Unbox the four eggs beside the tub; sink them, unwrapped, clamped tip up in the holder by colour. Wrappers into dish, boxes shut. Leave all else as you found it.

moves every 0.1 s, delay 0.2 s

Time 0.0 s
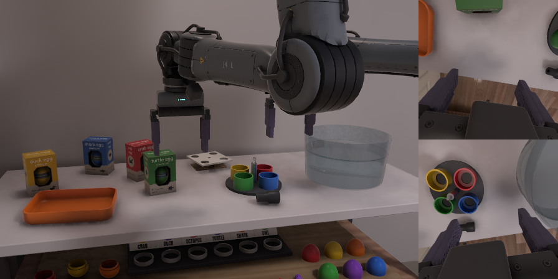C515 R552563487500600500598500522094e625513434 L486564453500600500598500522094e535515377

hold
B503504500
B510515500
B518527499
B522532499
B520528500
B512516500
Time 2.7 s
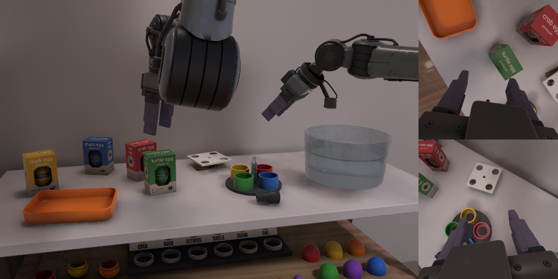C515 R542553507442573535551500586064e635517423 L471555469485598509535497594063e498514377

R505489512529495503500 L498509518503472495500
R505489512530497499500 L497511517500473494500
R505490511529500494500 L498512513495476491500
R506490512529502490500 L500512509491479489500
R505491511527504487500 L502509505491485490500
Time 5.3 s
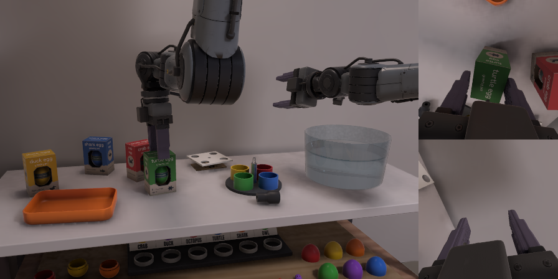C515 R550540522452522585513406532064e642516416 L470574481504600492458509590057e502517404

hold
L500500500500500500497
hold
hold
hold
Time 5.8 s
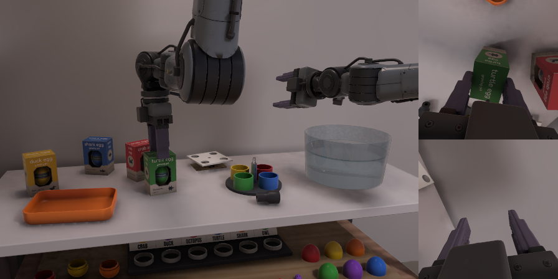C515 R550540522452522585513406532064e642516416 L470574481504600492458509590051e502517404

hold
L500491501501503501500
L501482503503507502500
L503480507506515504500
L507483511509524506500
L511486512510529506500
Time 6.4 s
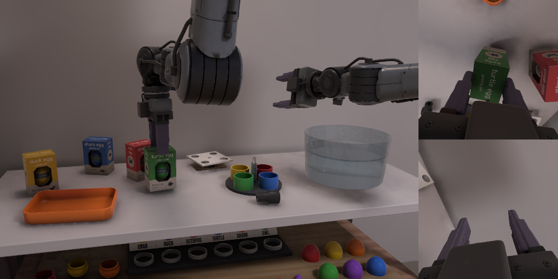C515 R550540522452522585513406532064e642516416 L470570481502600494463506592051e500517402

L512488512509532506500
L513490513508533507500
L513491513507533507500
L514492513507533507500
L515492513507533507500
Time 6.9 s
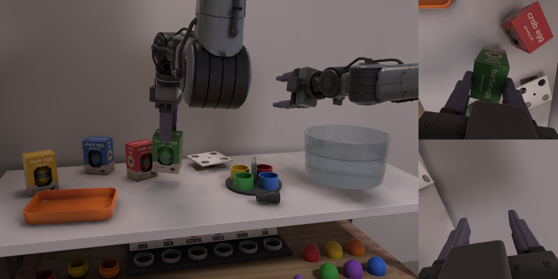C515 R550540522452522585513406532064e642516416 L476563488492599512516489598051e504517395

L515492513507532508500
L516492513507532509500
L517493514508532510500
L517493514510531510500
L518492515511530511500
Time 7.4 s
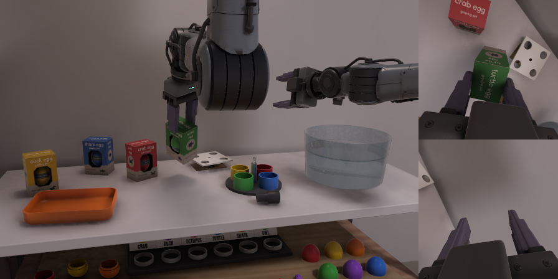C515 R550540522452522585513406532064e642516416 L483559494490595529568485572051e510517390

L519492515512529511500
L519491515514529512500e497498487
L521491515515529512500e489498486
L521491515516528512500
L521491515517527512500
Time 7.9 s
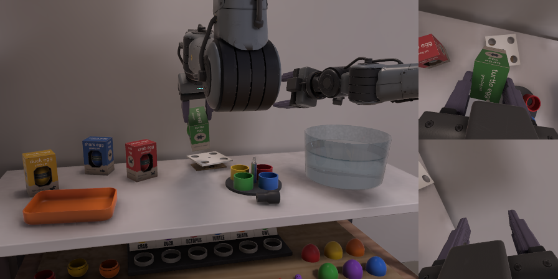C515 R550540522452522585513406532064e642516416 L494554503495584554599496514051e511516384

L523491513517526513500
L523490513518525514500
L523490513518525516500
L522490512518524518500
L522490512518522519500
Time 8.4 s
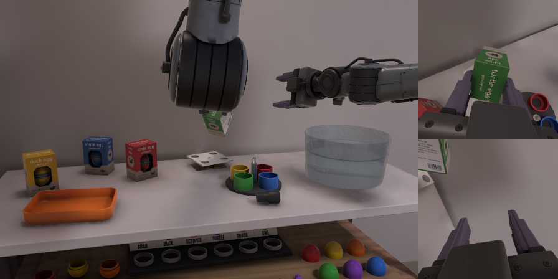C515 R550540522452522585513406532064e642516416 L507549511511563577591525467051e499514379

L523490511517521521500e487498505
L522490511517519522500
L522492511517518523500
L522492510518517524500
L522492510518516525500
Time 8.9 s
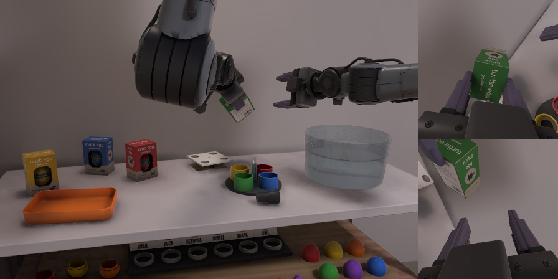C515 R550540522452522585513406532064e642516416 L519543517525543587554568450051e490513381

L521492509517515525500
L519493509515513523500
L515495506512510518500
L510497504508506512500
L505498502504503505500
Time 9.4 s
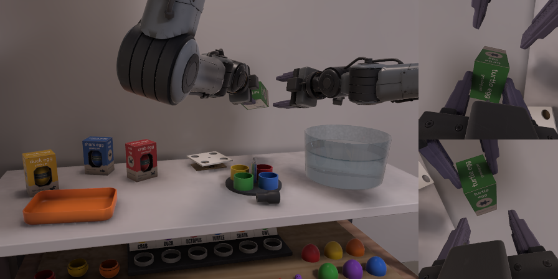C515 R550540522452522585513406532064e642516416 L530540522534530589507594466051e484513388

hold
L500500500500500500500
hold
R499500501
R496502506
R493504512500500500495
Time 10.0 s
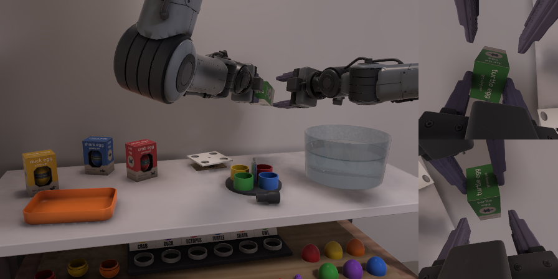C515 R550540522452522585513406532064e642516416 L534538524537526589490597476051e483512390

R491504518499501500500 L499500500
R490504519
R490505517
R492505514
R496502508500500499495
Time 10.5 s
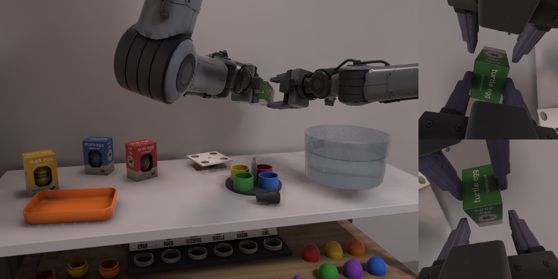C515 R546542528453523585513406532064e636517422 L533538524537526589490597476051e483512390

R499500503
R500500500500500500495
hold
R500500500500500500495
hold
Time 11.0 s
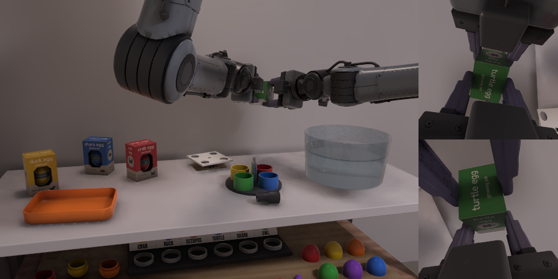C515 R543543533453523585513406532050e633517425 L533538524537526589490597476051e483512390

R500500500500500500495
hold
hold
R500501500497500501500 L500500500503500499500
R500502500494500503500 L500500499506500498500
R500504499492500504500 L499500498508500497500
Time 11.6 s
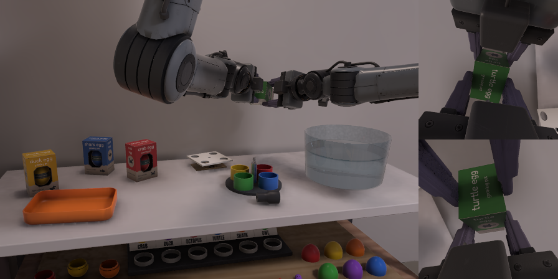C515 R543543533453523585513406532049e633517425 L533538524537526589491597476050e483512390

R500504499490500504500 L499500498510500496500
R500505500489501505500 L499500498511500496508
R500505499488500506500 L499500498512500496500
R499505499488500506500e496500497 L499500497512500495508
R499505498488500505500 L499501497512499495500
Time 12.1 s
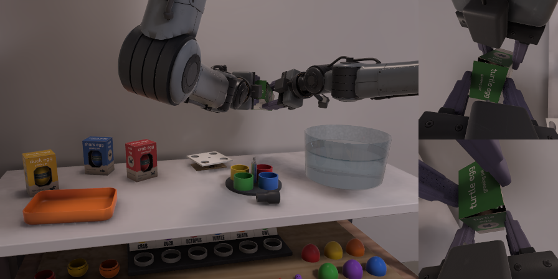C515 R544546533452534581519414548049e633517425 L533538523538507592498600493053e485513389

R499504498489500505500 L499501498511499496508
R499503498490501505500 L500502498510500496500
R499502498491500505500 L499502499509500497508
R498501498493500504500 L500502499507500498510
L500502500503500499506
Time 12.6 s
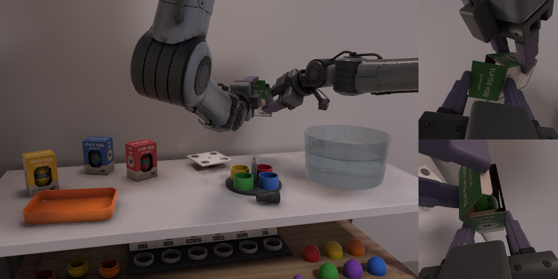C515 R544549532449545574525426562049e631517424 L532538522538486592507599513056e488514389

R500500500499500501500
R500501500500500500505
R501501500500500500500
hold
hold
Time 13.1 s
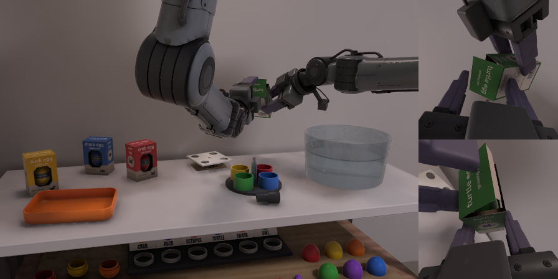C515 R543549532448547571528431567049e631517424 L532538521537479590509598519062e490514391

hold
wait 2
R499497501503499499500 L497505491501499501497
R499494502507499498500 L493509481
R500492502509499497500 L493507481499499501500
R500491502509499497500 L495499488496499500500
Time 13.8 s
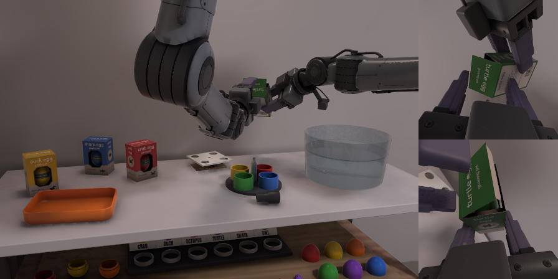C515 R543548532447546572527429565048e631517425 L531540519537479591508598519062e490514390

R501488504510500496500 L497487496489500495497
R501486504512500495500 L498476500481500489500
R500485504513500495500 L499464503473500481497
R502484504513500495500 L501456504468500474500e500497488
R502483504513500495500 L500457503467499472497
